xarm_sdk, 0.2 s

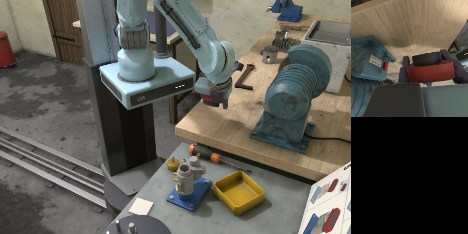R 528 78 140, -15 33 -93, -88 -48 -3, 57. Base. Camera 1163 -471 652, -72 42 -56, 52 85 -2
arm.set_servo_cartesian([527.6, 77.5, 140.1, -178.3, 20.9, -61.0])
arm.set_gripper_position(672)
base.move(0.0, 0.0, 0.0)

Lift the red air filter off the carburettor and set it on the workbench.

arm.set_servo_cartesian([509.7, 103.6, 110.9, -179.7, 23.8, -61.0])
arm.set_gripper_position(557)
